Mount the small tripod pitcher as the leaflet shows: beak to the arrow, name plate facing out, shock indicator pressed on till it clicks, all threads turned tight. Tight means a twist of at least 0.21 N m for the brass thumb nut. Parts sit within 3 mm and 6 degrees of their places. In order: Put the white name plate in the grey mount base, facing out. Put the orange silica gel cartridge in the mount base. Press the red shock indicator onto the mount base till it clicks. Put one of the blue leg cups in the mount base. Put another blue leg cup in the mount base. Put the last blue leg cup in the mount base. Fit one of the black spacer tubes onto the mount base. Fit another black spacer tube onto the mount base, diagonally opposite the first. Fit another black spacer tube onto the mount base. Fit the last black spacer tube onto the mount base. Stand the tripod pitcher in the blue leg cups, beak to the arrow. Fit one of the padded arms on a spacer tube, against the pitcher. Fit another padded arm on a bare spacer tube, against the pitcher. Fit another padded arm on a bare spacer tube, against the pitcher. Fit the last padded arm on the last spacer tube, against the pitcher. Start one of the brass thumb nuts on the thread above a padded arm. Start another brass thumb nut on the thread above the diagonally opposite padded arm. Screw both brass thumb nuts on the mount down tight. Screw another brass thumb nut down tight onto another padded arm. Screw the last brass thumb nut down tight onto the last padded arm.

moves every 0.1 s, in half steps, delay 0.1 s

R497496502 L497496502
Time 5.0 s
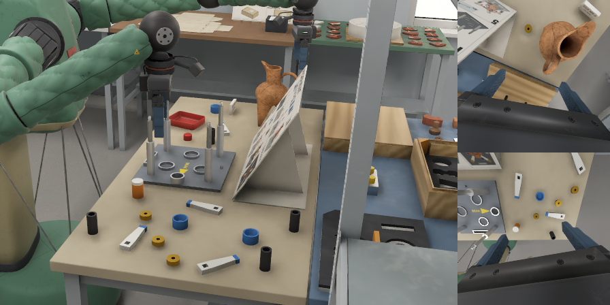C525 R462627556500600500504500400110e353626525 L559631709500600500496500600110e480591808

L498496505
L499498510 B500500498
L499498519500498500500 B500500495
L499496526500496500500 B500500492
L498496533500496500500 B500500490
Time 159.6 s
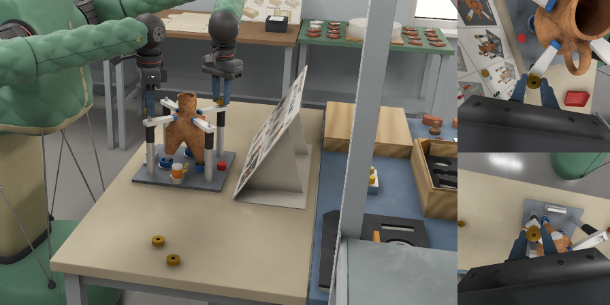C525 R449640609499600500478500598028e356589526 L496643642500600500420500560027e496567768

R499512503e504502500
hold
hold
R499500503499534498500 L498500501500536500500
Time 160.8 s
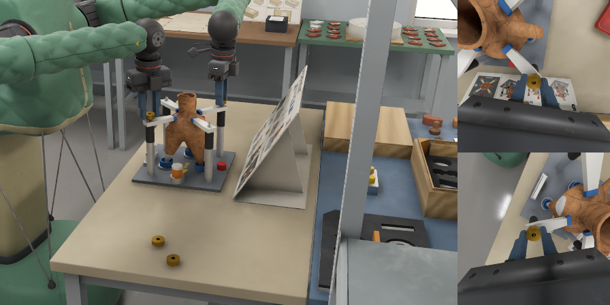C525 R449643609500600500590500544027e355587526 L496643642500600500541500591027e500578769

R499498503500616500500 L498500501500618500500
R499498503500614500500e506490503 L498500501500616500500e508536489
R499498503500616500500 L498498501498616501500
R499498503500614500500e506490503 L498498501498616501500e507532492
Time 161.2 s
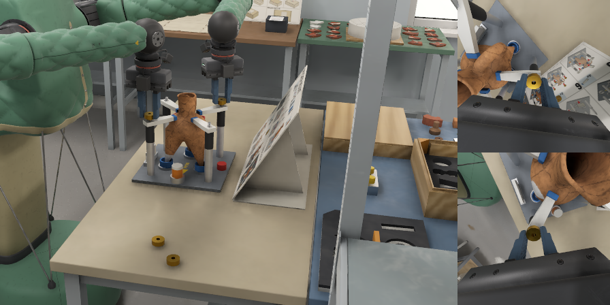C525 R449643609500600500593500463027e354585526 L496643642500600500595500530027e501584769

R499498503500614500500 L498498501500616500500
R499498503500614500500e506490503 L498498501500616500500e505530488
R499498503500612500500 L498498501500614500500
R499498503500612500500e506490503 L498498501500616500500e504526491
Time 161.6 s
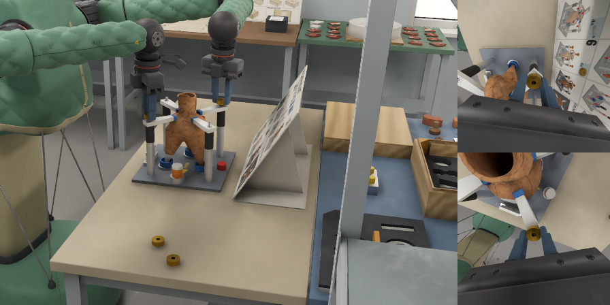C525 R448643609500600500535500406027e354583527 L496643642500600500586500449027e502589769

R499498503500614500500 L498498501500616500500
R499498503500616500500e506488503 L496498502500618500500e502524492
R499498503500614500500 L496498502500614500500
R499498503500614500500e507488505 L496498502500616500500e503524489
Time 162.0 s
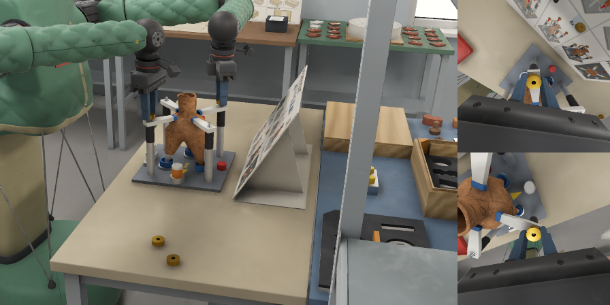C525 R448643610500600500455500411027e354580527 L496643642500600500520500402027e503593769

R499498503500614500500 L496498502500616500500
R499498503500614500500e507486505 L496498502500616500500e503522489
R499496503500614500500 L498498501500616500500
R499496503500612500500e506486506 L498498501500614500500e504520491
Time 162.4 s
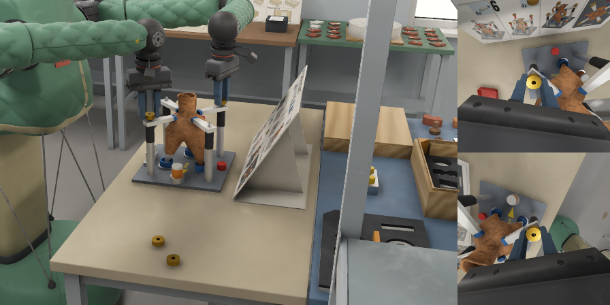C525 R449643610500600500404500473027e353577528 L496643642500600500440500420027e503596768

R499496503500598500500 L498498501500600500500
R499496503500580500512 L499498503500580500512
R499496503500548500500 L499498503500548500500
hold
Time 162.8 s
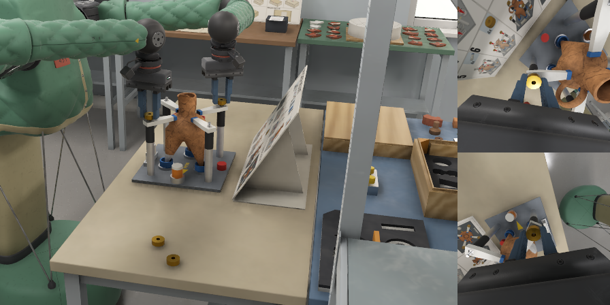C525 R449643610500600500408500539039e353575529 L496643642500600500403500475037e504600768

hold
R499498503500496500500 L496496502500496500500
R499498503500472500500e507500501 L496496502500470500500e502496492
R496496502500440500500 L497496504500440500500
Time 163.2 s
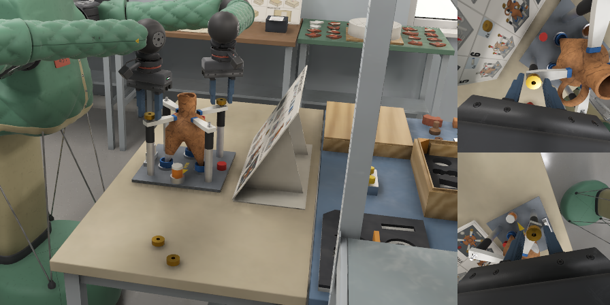C525 R449643610500600500406499533039e353575529 L496643642500600500405500469039e504599768

R496496502499412498500 L499496503500412500500
R499498503500394500500e510516497 L499496503500396500500e501492493
R499498503500388500500 L498496501500388500500
R499496503500388500500e511512499 L499496503500388500500e499488494
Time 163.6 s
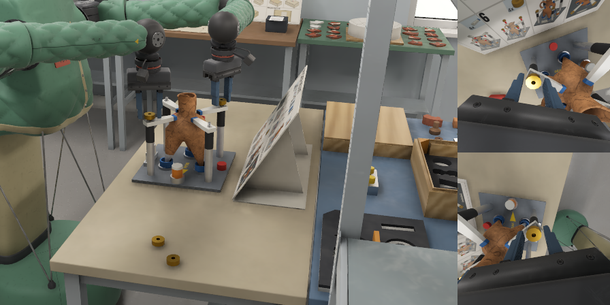C525 R449643610500600500404500472039e353577528 L496643642500600500440500420039e504597768

R499496503500386500500 L499498503500386500500
R499496503500384500500e511512499 L499496503499384498500e498488492
R498498501500386500500 L497496504500386500500
R498496501500386500500e508512498 L497496504500386500500e498486492
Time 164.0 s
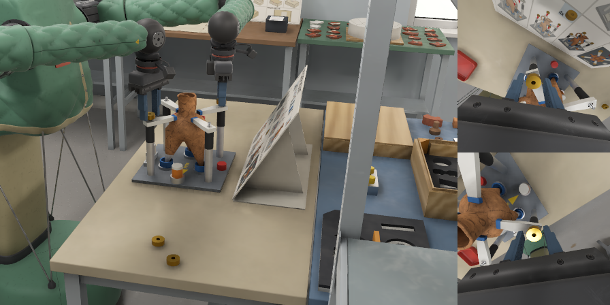C525 R449643610500600500456500410039e354579527 L496643642500600500519500402039e503594769

R499498503500388500500 L498498501500388500500
R497498504500388500500e511512499 L498496501500388500500e497486490
R497498504500388500500 L499498503500388500500
R499496503499386498500e509512500 L499496503500386500500e498486492
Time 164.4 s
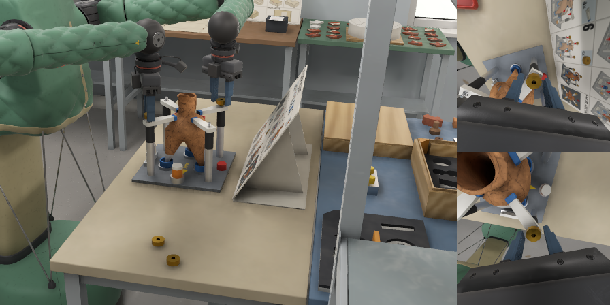C525 R449643609499600500536500407039e354582527 L496643642500600500585500447039e502590769

R499498503499388498500 L499498503500388500500
R499496503500388500500e509512500 L499496503500388500500e497484490
R499496503500386500500 L496496502500386500500
R499496503500386500500e509512500 L498496501500386500500e497482490
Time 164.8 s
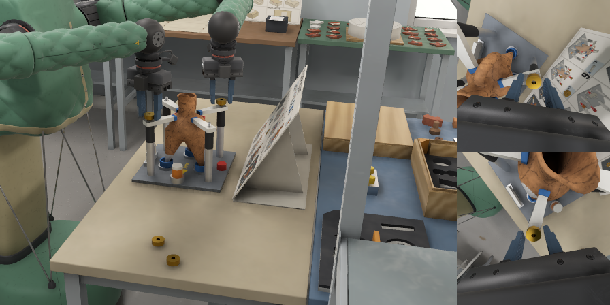C525 R449643610500600500593500462039e354584526 L496643642500600500597500526039e501585769

R496498502500386500500 L499496503500386500500
R496496502499386498500e509510500 L499496503500386500500e493478492
R497498504499386498500 L497498504500386500500
R499496503500388500500e511510499 L499496503499386498500e492478490
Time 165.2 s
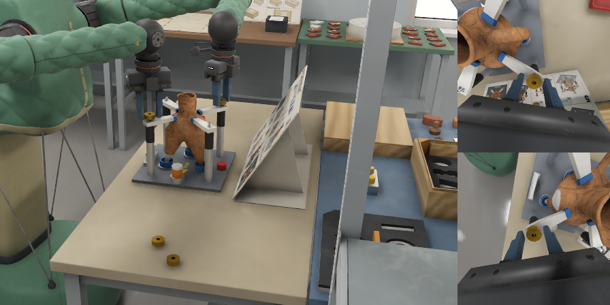C525 R449643610500600500585500552039e355587526 L496643642500600500537500593039e500578768

R499498503500388500500 L499498503499386498500
R499496503500386500500e509510500 L499496503498388501500e492476490
R499498503499384498500 L497496504498386501500
R499496503499390498500e509512500 L497496504500390500500
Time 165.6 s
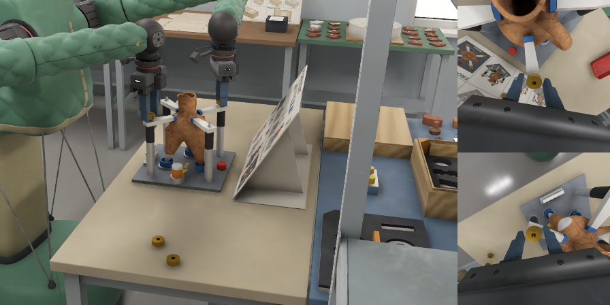C525 R449643610500600500519500598039e355589526 L496643642500600500456500590039e498571768

R499498503500404500500 L499496503500404500500
R499496503500424500461 L498496501500424500461
R499498503500456500500e507504501 L499498503500456500500
R497496504500482500500 L499496503500482500500
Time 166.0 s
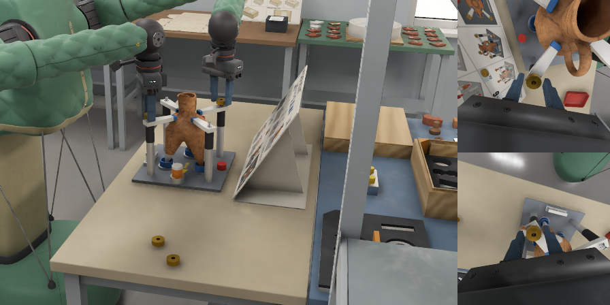C525 R449643609500600500465500594038e355591525 L496643642500600500415500553029e496568768

hold
hold
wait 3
R499496503500532500500 L499496503499532498500e504514491
R499496503500568500500 L499496503499568498500
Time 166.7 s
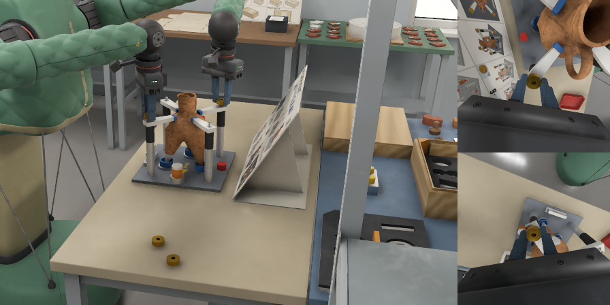C525 R449643610500600500463500593027e355590525 L496643642500600500415500552027e496567768

R499496503500592500500e506494503 L499496503500592500500
R499496503500606500500 L499496503500606500500e513540495
R499496503500612500500 L499496503500612500500
R499496503500612500500e505494502 L498496501500612500500e511538492
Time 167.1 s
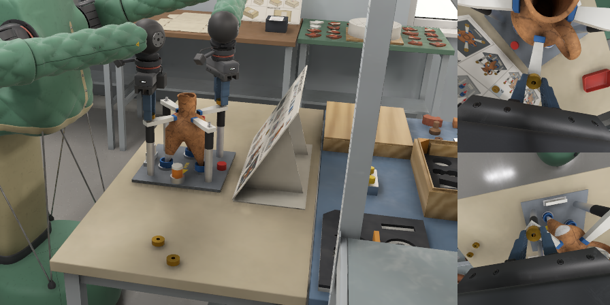C525 R449643610500600500534500594027e355588526 L496643642500600500470500595027e499574768

R499496503500612500500 L498496501498612501500
R499496503500612500500e506492503 L498496501500612500500e510536492
R499496503500612500500 L498496501500612500500
R499496503500614500500e506492503 L498496501498614501500e509534491
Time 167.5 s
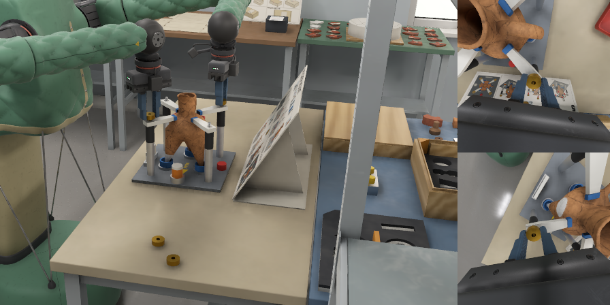C525 R449643609500600500587500549027e355587526 L496643643500600500540500592027e500579769

R499496503500612500500 L498496501498612501500
R499496503500614500500e506490503 L498496501500614500500e506530490
R499496503500612500500 L498496501500612500500
R499496503500614500500e506490503 L498498501498614501500e506530490
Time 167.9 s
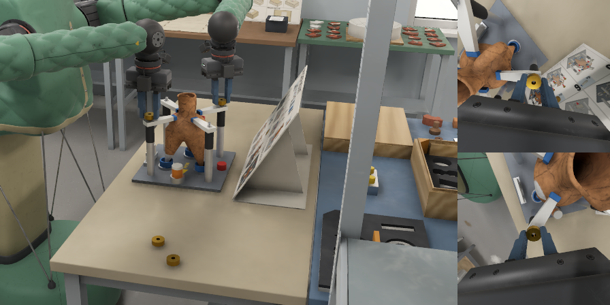C525 R449643609500600500595500469027e354585526 L496643643500600500594500533027e501584769

R499496503500612500500 L498496501500612500500
R499496503500612500500e506488503 L498496501500612500500e505528488
R499496503500614500500 L498496501500614500500
R499496503500616500500e506488503 L498496501500616500500e503526489
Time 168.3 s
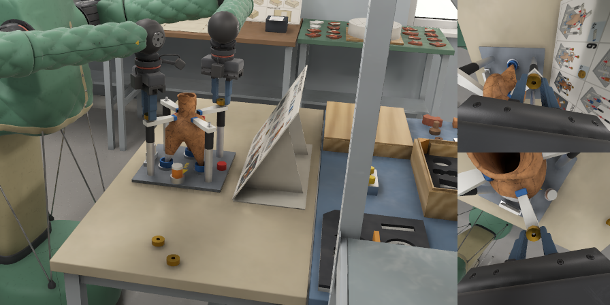C525 R449643609500600500542500409027e354583527 L496643643500600500588500453027e502589769

R499496503500616500500 L498496501500616500500
R499496503500614500500e506490503 L496498502500614500500e503524489
R499496503500612500500 L496498502500612500500
R499496503500612500500e505488504 L496498502500612500500e503522489
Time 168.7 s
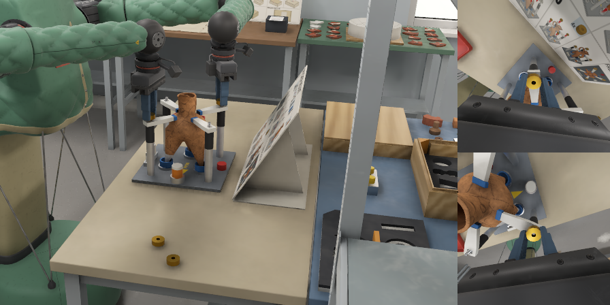C525 R448643610500600500461500408027e354580527 L496643643500600500524500403027e503593769

R499496503500612500500 L496498502500612500500
R499496503500614500500e505486504 L496498502500614500500e502520487
R499496503500614500500 L496498502500614500500
R499496503500610500500e506488503 L496498502500610500500
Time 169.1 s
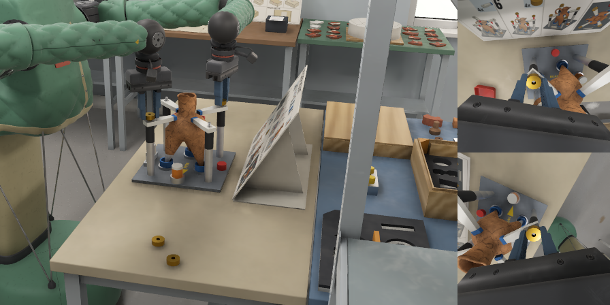C525 R449643610500600500406500467027e353577528 L496643642500600500445500416027e503597768

R499496503500594500500 L496496502500594500500
R499496503500572500512 L497498504500572500512
R498496501500542500500 L497496504500542500500e500510488
R498496501500516500500 L497496504500516500500
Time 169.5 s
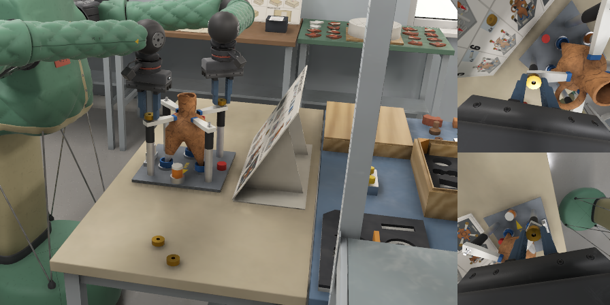C525 R449643610500600500406500533027e353575528 L496643642500600500405500470027e504600768

hold
R499496503500494500500 L498498501500494500500
R499496503500468500500e510502501 L498498501500468500500
R499496503500436500500 L499498503500438500500
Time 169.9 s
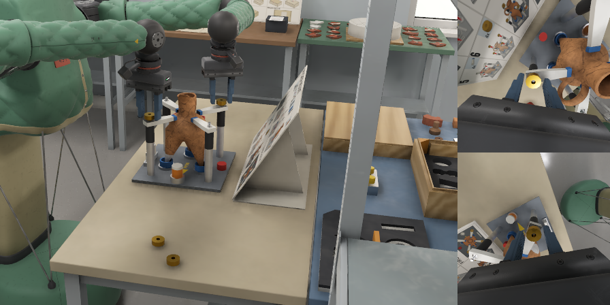C525 R449643609500600501408500539039e353576528 L496643642500600500403500475039e504600768

R497496504499410498500e512508500 L499498503500410500500e496492493
R497498504499394498500 L499496503500392500500
R499498503500390500500e512516498 L499494503500390500500
R499498503500388500500 L497498504500388500500e499492494
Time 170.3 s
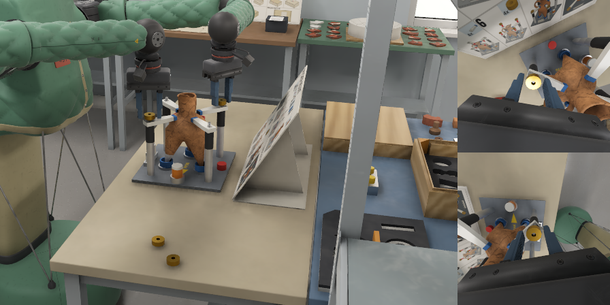C525 R449643610500600500402500481039e353577528 L496643642500600500434500425039e504597768

R499496503500388500500 L499498503500388500500
R499496503500386500500e511514499 L498496501500386500500e498490492
R499498503500388500500 L498496501500388500500
R497496504500388500500e511512499 L497496504500388500500e498486492
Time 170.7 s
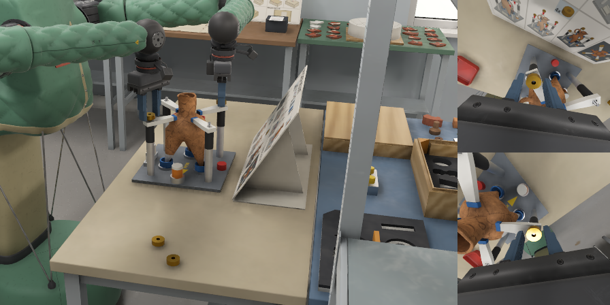C525 R449643610500600501448500414039e354580527 L496643642500600500511500401039e503594769

R496496502498388501500 L497498504500388500500
R498496501499388498500e511510499 L499496503500388500500e495488491
R499498503500386500500 L499498503500386500500
R499498503500386500500e511512499 L499496503500386500500e496484493
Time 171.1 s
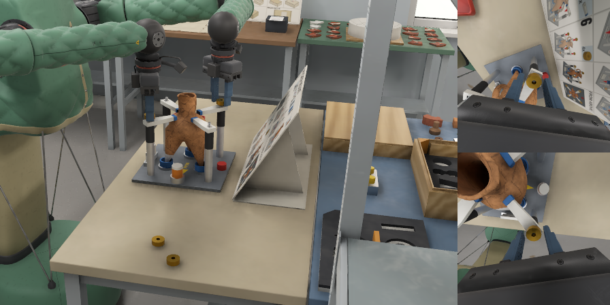C525 R449643609500600500527500404039e354582527 L496643642500600500580500440039e502590769

R499498503500388500500 L498496501500390500500
R499496503500388500500e508512498 L498496501500388500500e497484490
R496496502500388500500 L497496504500388500500
R497496504499388498500e508512498 L499496503500388500500e495484491
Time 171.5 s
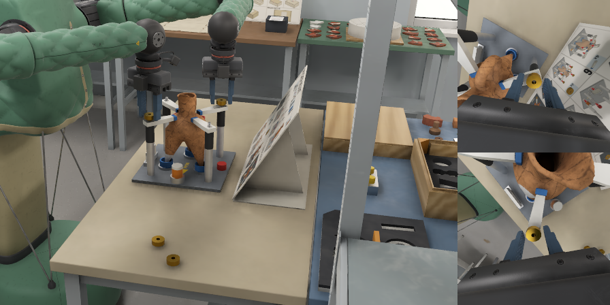C525 R449643610500600500589500455039e355584526 L496643642500600500598500518039e502586769

R499496503499388498500 L499498503500388500500
R499498503500386500500e509510500 L499496503500386500500e495480491
R499498503500390500500 L497498504500388500500
R499496503500388500500e509510500 L498496501499388498500e494480489
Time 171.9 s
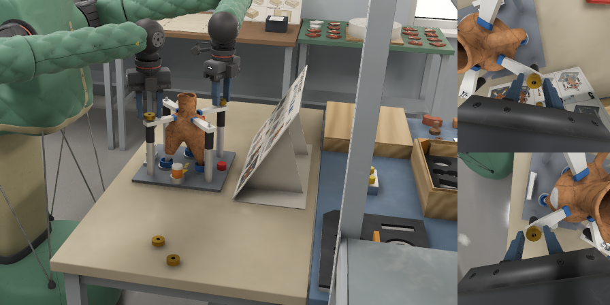C525 R449643610500600500589500545039e355587526 L496643642500600500545500590039e500579769

R498496501500386500500 L499496503500386500500
R499496503500384500500e508512498 L499496503498386501500e492478490
R499498503499388498500 L499496503500388500500
R499496503499388498500e506510499 L497496504499388498500
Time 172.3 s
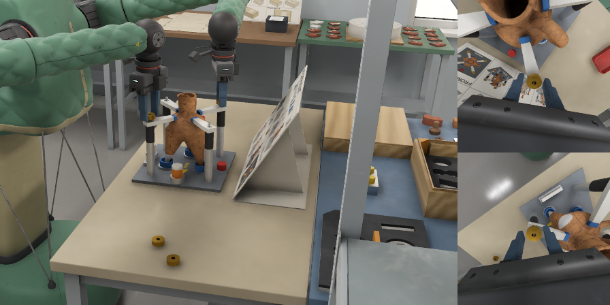C525 R449643610500600500527500596039e355589525 L496643642500600500464500593039e498573768

R497498504500406500500 L499496503499406498500
R497496504500428500461 L499496503500428500461e495486487
R499498503500458500500 L499498503500458500500
L498496501500484500500
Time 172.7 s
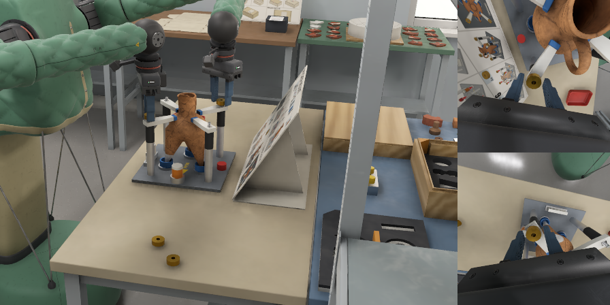C525 R449643610500600500470500595039e355590525 L496643642500600500419500558039e497569768

hold
hold
hold
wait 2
R499496503500532500500 L499498503498534501500
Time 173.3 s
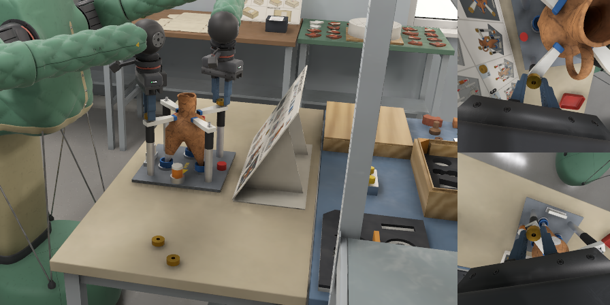C525 R449643610500600500464500593027e355591525 L496643642500600501415500552027e496568767

R499496503500566500500e505494502 L499498503498568501500
R499496503500592500500 L499498503500592500500e511534494
R499496503500606500500 L498498501500606500500
R499496503500610500500e505494502 L498498501498612501500e513542495
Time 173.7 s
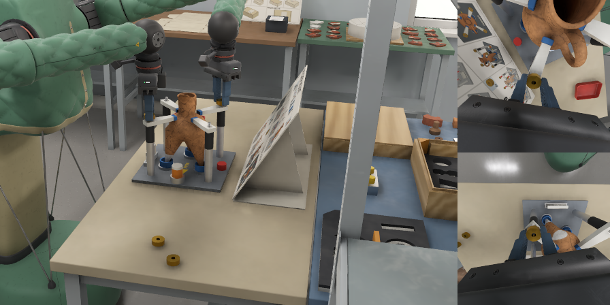C525 R449643610500600500504500600027e355589525 L496643642500600500442500582027e498571768

R499496503500612500500 L498498501498614501500
R499496503500612500500e506490503 L498498501500614500500e511538492
R499496503500616500500 L498498501500616500500
R499496503500616500500e506490503 L498498501500616500500e510538492
